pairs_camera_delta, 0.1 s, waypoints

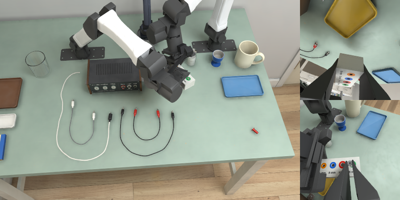R 134 -100 1044, 57 0 82, 66 60 -45, 10. L 91 -129 1131, 21 83 51, 82 -44 37, 47. Camera 998, -1 -52 -86

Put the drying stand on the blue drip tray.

R: position x=+5 y=+3 z=+7 rotation rx=-0.5 ry=+0.2 rz=+0.1 grip=-3 | L: rotation rx=+0.0 ry=-0.1 rz=+0.0 grip=-4
